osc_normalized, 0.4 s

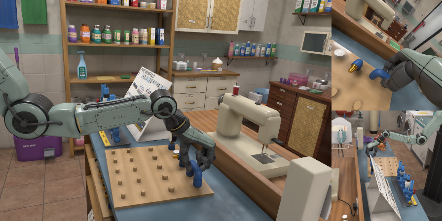R 537 -502 66, 3 -3 -100, 72 -70 4, 19, tips 20 36 148, 31 74 150, 8 74 149, -13 49 76. Camera -170 -747 500, 84 44 -32, 48 -88 6

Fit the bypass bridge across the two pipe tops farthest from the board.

[0.041, 0.109, 0.287, 0.000, 0.000, 0.000, 0.93, 0.000, 0.000, 0.000, 0.000, -0.012, -0.002, 0.003, -0.007, 0.002, 0.000, 0.007, -0.023]
